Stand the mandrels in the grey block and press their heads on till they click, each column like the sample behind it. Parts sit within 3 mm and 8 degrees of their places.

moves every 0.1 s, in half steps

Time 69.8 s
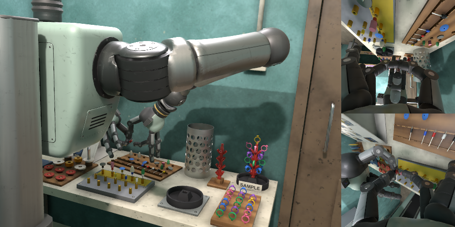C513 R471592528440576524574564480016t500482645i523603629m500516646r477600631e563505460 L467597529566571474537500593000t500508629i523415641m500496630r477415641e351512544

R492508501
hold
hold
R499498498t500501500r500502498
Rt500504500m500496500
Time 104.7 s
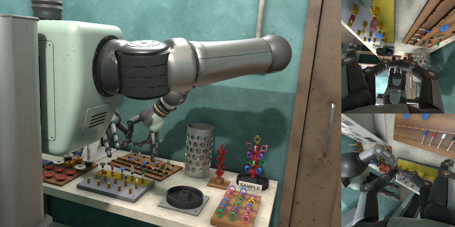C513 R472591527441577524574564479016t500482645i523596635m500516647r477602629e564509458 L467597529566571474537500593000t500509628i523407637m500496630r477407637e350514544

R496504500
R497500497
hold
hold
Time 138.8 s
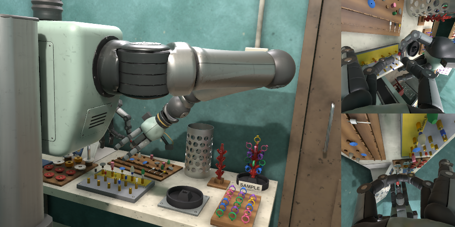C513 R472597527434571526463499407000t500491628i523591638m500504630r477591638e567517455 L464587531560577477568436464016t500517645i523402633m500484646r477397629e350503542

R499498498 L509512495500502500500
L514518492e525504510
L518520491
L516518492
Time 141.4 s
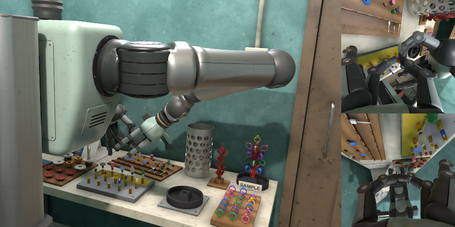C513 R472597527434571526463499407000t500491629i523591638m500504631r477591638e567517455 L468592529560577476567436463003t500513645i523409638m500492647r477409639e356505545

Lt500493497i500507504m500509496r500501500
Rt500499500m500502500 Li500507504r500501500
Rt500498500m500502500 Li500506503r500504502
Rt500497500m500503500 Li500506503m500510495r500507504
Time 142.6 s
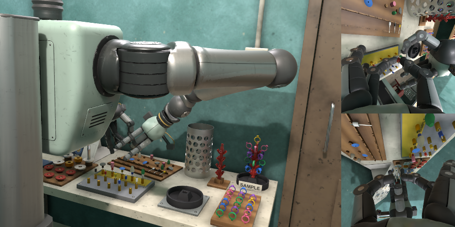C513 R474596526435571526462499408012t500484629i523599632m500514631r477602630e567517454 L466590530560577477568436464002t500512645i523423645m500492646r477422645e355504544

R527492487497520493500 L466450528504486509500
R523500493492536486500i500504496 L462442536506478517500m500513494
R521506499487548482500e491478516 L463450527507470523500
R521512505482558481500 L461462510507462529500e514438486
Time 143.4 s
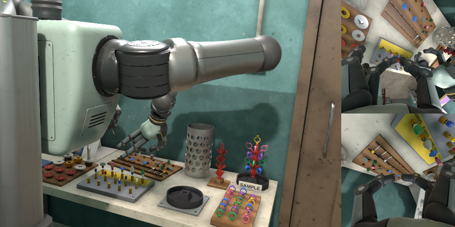C513 R485602528481591537408497461012t500484629i523599632m500514631r477602629e560509465 L450580528526596506596474511002t500512645i523423645m500492646r477422645e362482539

R518524514471562492500 L477548417490448540500
R518526514470564494500 L484564408486450537500
R516528515471564498500e450504555 L491574407486456531500e629530507
R516530515473562502500e459512543 L499576413488464524500e613546504
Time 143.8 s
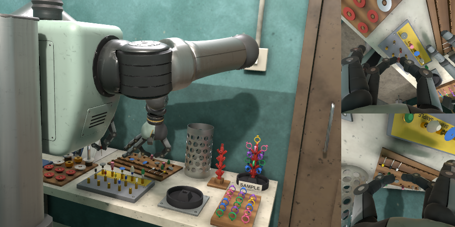C513 R490609531498598521400496509012t500484629i523599632m500514631r477602629e549508479 L446595509499600501589501545002t500512645i523423645m500492646r477422645e390483540

R516532513472560506500e469522531 L503568428489474517500e584552507
R513532512475558507500 L505556447493484509500
R510528509479548508500 L504542471497492503500
R503524503486536508500 L500532489498498501500
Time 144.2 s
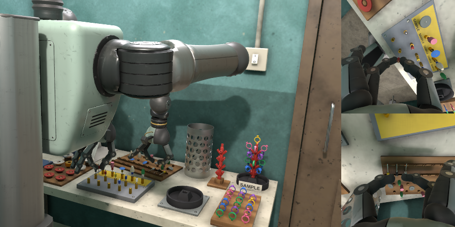C513 R493616533497600504412495548012t500484629i523599632m500514631r477602629e544514484 L447607500492600496583509555002t500512645i523423645m500492646r477422645e405493541

R500524500493520505500 L497516499
R499526498 L497504499
R499518498
hold
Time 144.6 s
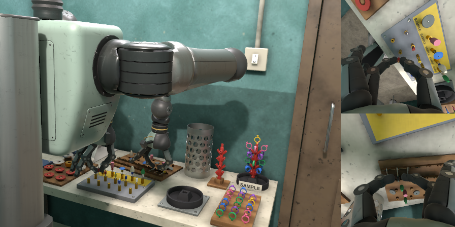C513 R493620534496600503415495552012t500484629i523599632m500514631r477602629e544518484 L447608500492600495583509554002t500512645i523423645m500492646r477422645e406495541

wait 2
L500500500
L502504499
L501508497
L499510498
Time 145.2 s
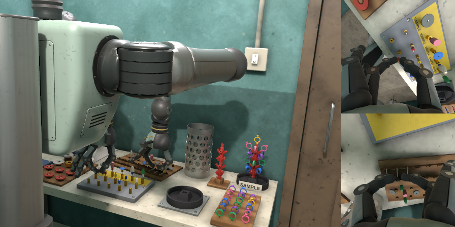C513 R493620534495600503415495552012t500484629i523599632m500514631r477602629e544518484 L447609500492600495583509554002t500512645i523423645m500492646r477422645e406496541

L499510498
L499510498
L497510499
R499500498 L497510499
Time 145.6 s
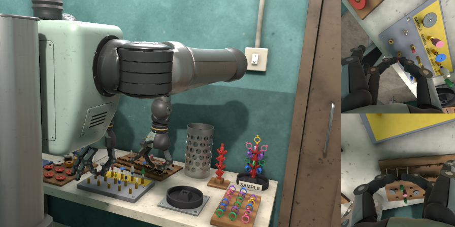C513 R493620534495600503415495552012t500484629i523599632m500514631r477602629e544518484 L447612500492600495583509554002t500512645i523423645m500492646r477422645e407498542

L499510498
L499510498
L499506498
hold
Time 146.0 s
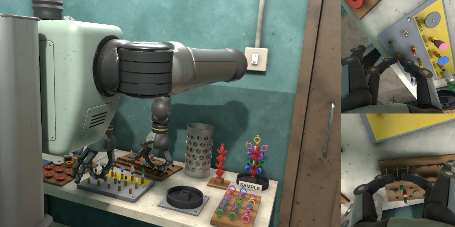C513 R493620534495600503415495552012t500484629i523599632m500514631r477602629e544518484 L447614500492600495583509554002t500512645i523423645m500492646r477422645e408499542

hold
R499506498500502500500 Lt500491496m500514494
R499512498 L499500498t500490496m500515493
R497516499
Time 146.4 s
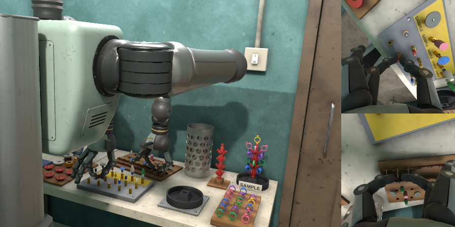C513 R493622533495600503415495553012t500484629i523599632m500514631r477602629e543519484 L447614500492600495583509554002t500512645i523423645m500492646r477422645e408500542

R497516499
R499510498 Lm500516493
R499504498
Rt500501501i500503497m500498500 Lt500492497m500512495
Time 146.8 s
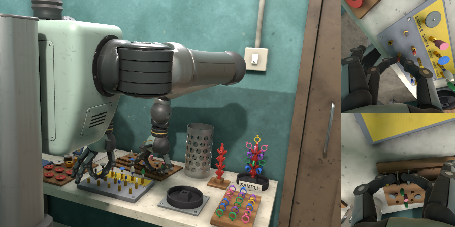C513 R492624534496600503415495553011t500485628i523599632m500514631r477602629e543521485 L447614500492600495584509554002t500512645i523423645m500492646r477422645e408500542

Rt500504501m500495500 Lt500497499m500504498
R501504497 Lt500501500m500499500
Rt500504501m500495500
Rt500503501m500495500 Lt500501500
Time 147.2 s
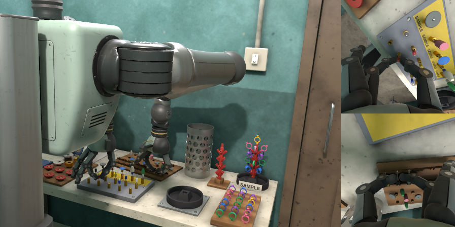C513 R493624534496600503415495553003t500489628i523599633m500510631r477602629e543521485 L447614500492600495584509554005t500513645i523423645m500490647r477422645e408500542

Rt500503501m500495500 Lt500501500m500500499
Rt500503501m500496500 Lt500503499m500497499
Rt500501501m500499500 Lt500506500i500492496m500494500r500492496
Rt500501499i500503497m500496497r500499501 Li500486492r500484491
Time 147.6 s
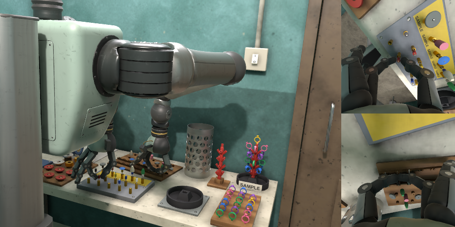C513 R493624534496600503415495553000t500492629i523599633m500506631r477602629e543521485 L447614500492600495583509554010t500515645i523421644m500488646r477421644e408500542

Ri500501499m500494496r500495504 Lt500502500i500482490r500483490
Rt500502499i500499500r500494505 Li500484490r500484490
Rm500495498r500494505 Li500488492r500490492
Ri500500499r500494505 Li500493494r500493494
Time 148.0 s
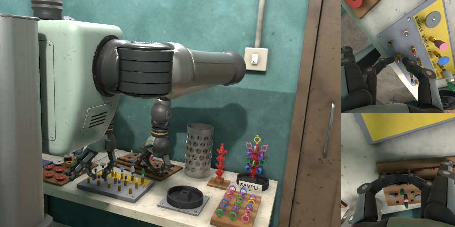C513 R493624534496600503415495553000t500491628i523595636m500505630r477598633e543521485 L447614500492600495583509554016t500518645i523402633m500484647r477402633e408500542

Ri500502499r500494504
Rt500503498r500496503 Li500497498r500497498
R499500496 L499496498i500496496
R500490496499500498500m500496498r500495504 L497478499501502497500i500497497
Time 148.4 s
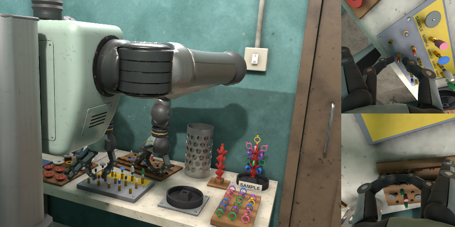C513 R492624534495600503415494553000t500491629i523596635m500505630r477596634e543521485 L447614500492600495584509554016t500518645i523399630m500484647r477397629e408499542

R505476496501498497500 L499460503504508494500i500499499
R512464491505488496500i500499501r500497502 L501450513508520488500
R516458485509474495500e516462485 L503448525512532481500e457448495
R513454482514462492500 L509442541515542473500e426450502
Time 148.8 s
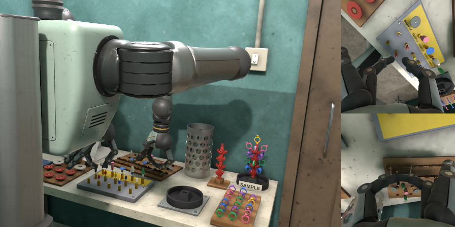C513 R495618532497600506410495544000t500491629i523596635m500505630r477591638e546515482 L448604503501600501591498542016t500518645i523397629m500484647r477397629e402490541

R507452480520452490500i500500499r500499500 L512438555515548466500e391464507
R499454481524446491500 L513440563511552462500e358486509
R492458484526444495500 L515446567509552460500
R487464483525444497500 L519450568504552460500
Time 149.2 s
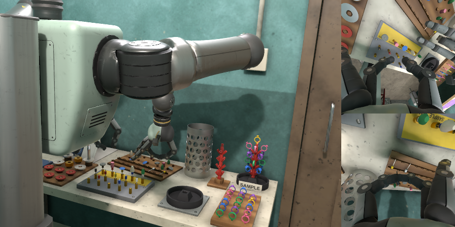C513 R495608529497597523400496505000t500491628i523592638m500504630r477590638e553507474 L452591517530595504595470504016t500518645i523398629m500484647r477397629e373486543

R484468485526444501500 L523456566500552460500
R480470486525444503500 L526468558498552460500
R478472487524444506500 L527480548495548464500
R475476490525442510500e542516435 L525494531494538472500
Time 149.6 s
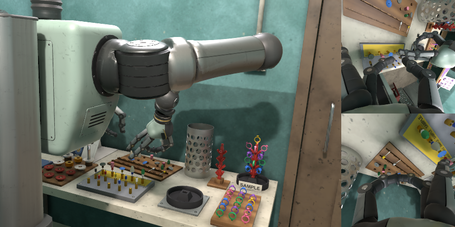C513 R491601526483591537408498462000t500492628i523591638m500504630r477590638e562508462 L458584530555582486577444471016t500518645i523398629m500484647r477397629e348498541

R471480492524442512500e537520439 L522506513495526481500
R466482494523444515500e530526448 L523514498498514488500
R460484496522442517500e520526462 L520518490
R457490499518444519500e512526481 L510512492500500500500
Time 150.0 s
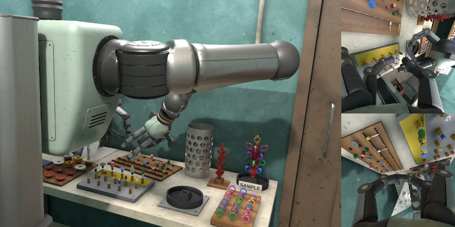C513 R482597525456581539433499426000t500492628i523591638m500504630r477590638e568512451 L463586531560576476567436463016t500518645i523398629m500484647r477397629e349503542

R454494503516448520500e501522502 L503502497
R455500506511458517500 Le503494501
R462504506507470512500
R477502502505484507500
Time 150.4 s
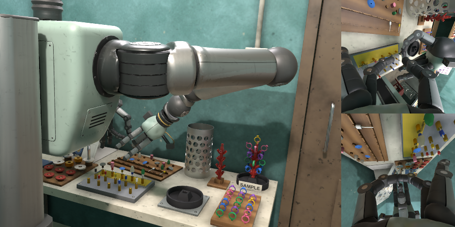C513 R473597526436572528460500408000t500492628i523591638m500504630r477590638e567516454 L464587531560577477567436463016t500518645i523398629m500484647r477397629e350502542

hold
R499498498
hold
L499500498
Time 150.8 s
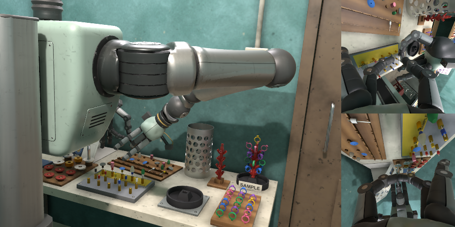C513 R472597526435571527462500407000t500492628i523591638m500504630r477590638e567517455 L464587530560577477568436463016t500518645i523398629m500484647r477397629e350502542

L506508498
L513516495
L516518492
L518518491
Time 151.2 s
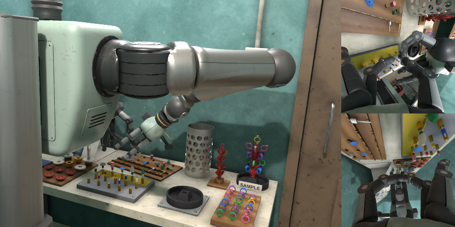C513 R472597527435571527462500408000t500492628i523591638m500504630r477590638e567517455 L466590530560577476567436463016t500518645i523398629m500484647r477397629e353504544

Rt500504498m500497500 L514514492
L507506495
hold
hold
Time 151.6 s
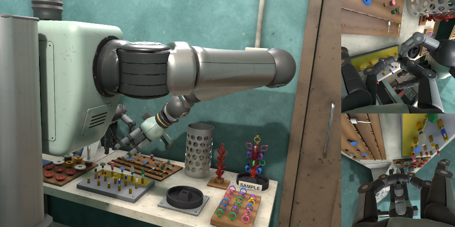C513 R472597527435571527462500408000t500492629i523591638m500504631r477590638e567517455 L468592529560577477568436463016t500518645i523398629m500484647r477397629e356505545

Lt500498500m500502500
Lt500495500m500505500
hold
Lt500495500m500505500
Lt500495500m500505500
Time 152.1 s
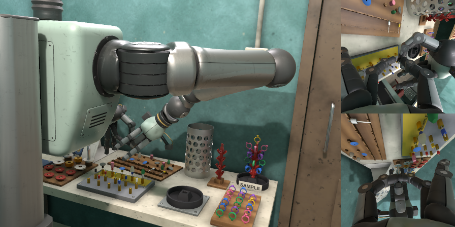C513 R472597527435571527462500408000t500492629i523591638m500504631r477590638e567517455 L468592529560577477568436463007t500514645i523398629m500489647r477397629e356505545

Lt500501500m500505500
L499500498t500501500m500502500
Lt500496498i500501501m500505497
Rt500505496m500496498 Lt500491497i500505504m500509496r500503503
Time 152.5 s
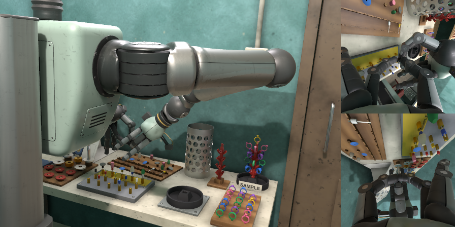C513 R472597527435571527462500408000t500492629i523591638m500504631r477590638e567517455 L468592529560577477568436463005t500514645i523398629m500491647r477397629e356505545

Lt500489496i500506505m500512494r500507506
Li500506505r500508506
Li500506505r500507506
Li500506505r500506505
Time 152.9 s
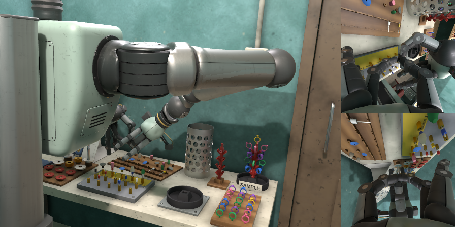C513 R472597527435571527462500408000t500492629i523591638m500504631r477590638e567517455 L468592529560577477567436463003t500512645i523404635m500492646r477405636e356505545

Li500507505r500507504
Li500507504
Rt500504497i500504497m500497499
Rt500501499i500501499m500499500 Li500505503r500498499
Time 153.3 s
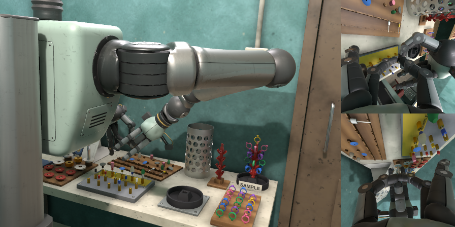C513 R472597527435571527462500408000t500492629i523591638m500504631r477590638e567517455 L468592529560577477567436463003t500512645i523413640m500492646r477415643e356505545

Rt500499500i500501500m500501500 Li500507504
hold
Rt500499500m500502500
Rt500498500i500501500m500502500
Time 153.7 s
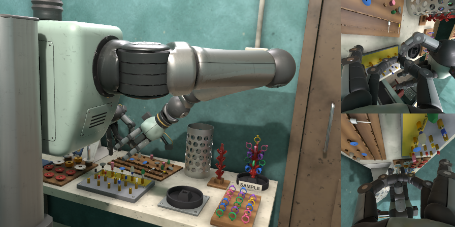C513 R472597527435571527462500407000t500491629i523591638m500505631r477590638e567517455 L468592529560577477567436463003t500512645i523419644m500492646r477412641e356505545

Rt500496500m500504500
Rt500492500i500503498m500508500r500504497
Rt500490499i500506495m500508499r500508495
Rt500493500i500509493m500506500r500508494
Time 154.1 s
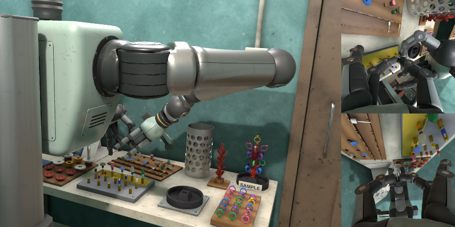C513 R472597527435571527462500408009t500485629i523593637m500511631r477594636e567517455 L468592529560577477568436463002t500512645i523419644m500492646r477411640e356505545

Rt500498500m500503500r500507494
Rt500502500i500507494r500505496
R503498497 L499496498
R519494488499504498500i500503497 L493486505500498500500
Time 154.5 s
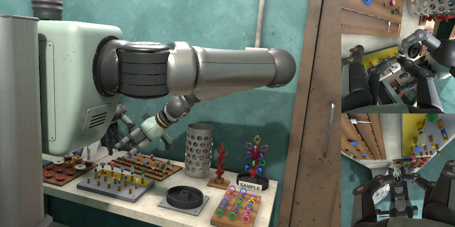C513 R472597527435571527462500408013t500483629i523600631m500514631r477602629e567517454 L468592529560577477568436463002t500512645i523419644m500491646r477411640e356505545

R540490481499510496500 L489478511501496502500
R554492478494526489500i500503497 L499478515503488507500
R556500479488540485500 L515484516506480515500
R557508487485552482500 L514492508507468523500
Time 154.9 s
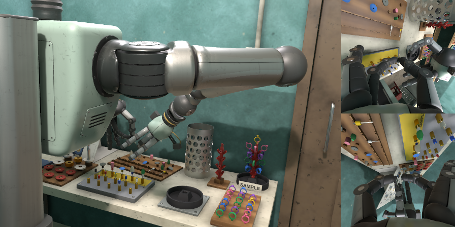C513 R483596523446576535445499416012t500484629i523600632m500514631r477602629e571515445 L468588533557580483574441469002t500512645i523419644m500491646r477411640e357501544

R553514493481560479500e495478510 L502500493507456529500e570452503
R544518498478562481500e484472538 L486508475505450535500
R537520501475560484500e473474559 L472514461502448538500
R532522505473560487500e468478568 L460520451498446539500
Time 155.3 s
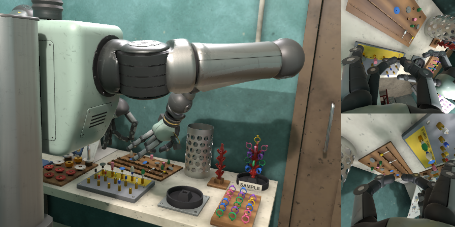C513 R494600522474588539414497450012t500484629i523600632m500514631r477602629e568510451 L466590529537593503593463498002t500512645i523419644m500491646r477411640e374491544

R527522509472562489500e462482574 L451524444493444539500
R521524511472562494500e454486577 L439530435488444537500
R518526513473562495500 L431534432486446535500
R512528515472562500500 L422538431484450532500
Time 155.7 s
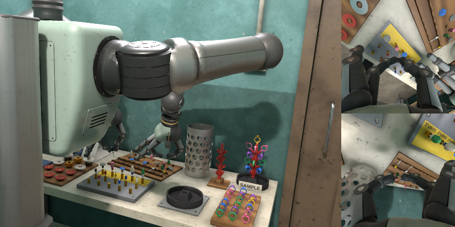C513 R501606524495596527400496495012t500484629i523600632m500514631r477602629e559507466 L453597515508600505591491539002t500512645i523419644m500491646r477411640e391488543

R505530518472560504500 L425538437484458525500
R496532519472560506500 L436532449487468518500e504528509
R490532519477556507500 L455526466492480512500e499520509
R482528515482544509500 L476526481494492507500e502520506
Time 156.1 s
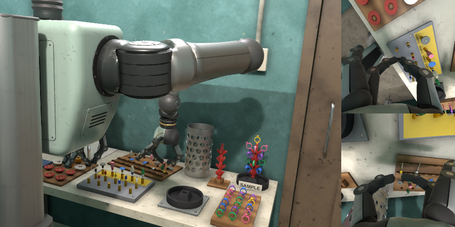C513 R501614528498600508409495540012t500484629i523600632m500514631r477602629e551512477 L439604505494600496579507561002t500512645i523419644m500491646r477411640e393494544

R481524512488528507500 L491526493
R488524507495514504500 L499516496
R496524500
R499516498
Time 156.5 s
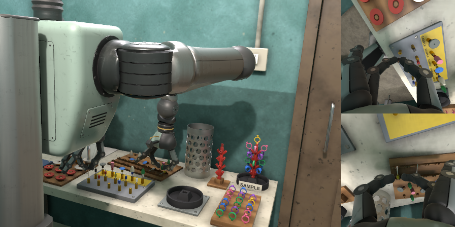C513 R498619530495600503415495553012t500484629i523600632m500514631r477602629e548517480 L438608504493600494579509561002t500512645i523419644m500491646r477411640e394497545

hold
hold
R499498498
hold
L500502500
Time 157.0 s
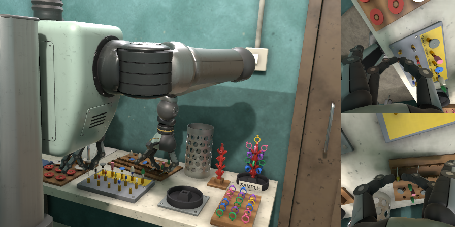C513 R498620530495600503415494553012t500484629i523600632m500514631r477602629e548517480 L438608504493600494579509561002t500512645i523419644m500491646r477411640e394497545

L500504500
L499506498
L499510498
L499510498
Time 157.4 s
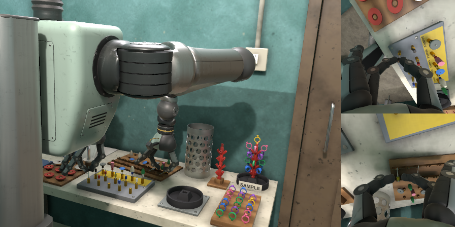C513 R498620530495600503415494552012t500484629i523600632m500514631r477602629e548517480 L438610504493600494579509561002t500512645i523419644m500491646r477411640e395498545

L499510498
L499510498
L497510499
L497510499
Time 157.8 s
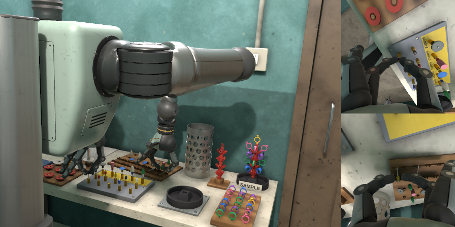C513 R498620530495600503415494552012t500484629i523600632m500514631r477602629e548517480 L438613504493600494579509561002t500512645i523419644m500491646r477411640e395500545

L499510498
L499508498
hold
hold
hold
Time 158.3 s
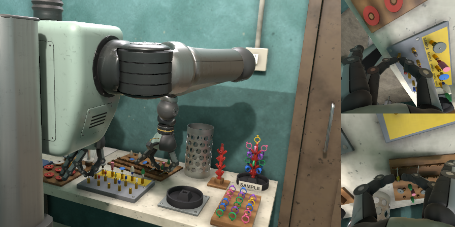C513 R498620530495600503415494552012t500484629i523600632m500514631r477602629e548517480 L438614504493600494579509561002t500512645i523419644m500491646r477411640e396501546

R499506498499502498500 Lt500491496i500501500m500513494
R499514498 Lt500490495m500515493
R499518498 Li500502500
R497516499 Li500502501
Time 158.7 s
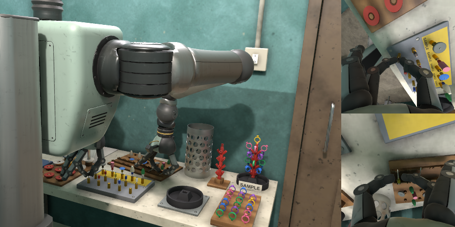C513 R498623530496600503416495553012t500484629i523600632m500514631r477602629e547519481 L438614504493600494579509561002t500511644i523421645m500491646r477411640e396501546

R497510497 Lt500490496
R499504496
R499500498
hold
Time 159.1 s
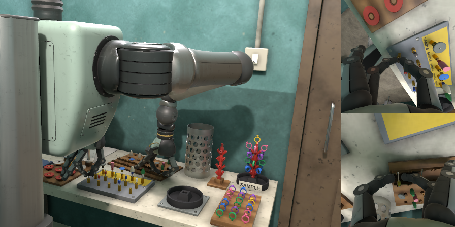C513 R498625530496600503416495553012t500484629i523600632m500514631r477602629e547520481 L438614504493600494579509561002t500511644i523422645m500491646r477411640e396501546

Rt500501500i500503497m500498500 Lt500492497m500511495
Rt500505500m500495500 Lt500497499m500504498
Rm500495500 Lt500501500m500499500
Rm500495500
Rt500504500i500503497m500495500 Lt500501500
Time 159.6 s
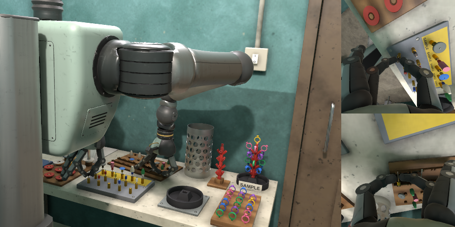C513 R498625530496600503415495553004t500488629i523600632m500509631r477602629e547520481 L438614504493600494579509561005t500513645i523422645m500489647r477411640e396501546

Rt500504500m500495500 Lt500501500m500500499
Rt500504500 Lt500503500m500497500
Rt500504500m500499500 Lt500505500m500495500
Rt500501498i500503497m500496497 Lm500496500
